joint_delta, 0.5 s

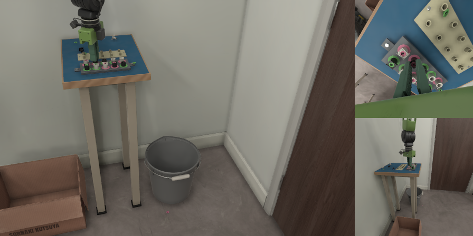R joints 3 60 105 0 15 -108, 844 -36 824, 0 0 -100, 97 26 0, 12. Torso joints 816. Camera -46 -848 1401, 73 37 -58, 47 -88 4

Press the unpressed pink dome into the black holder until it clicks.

R499501498486505514505
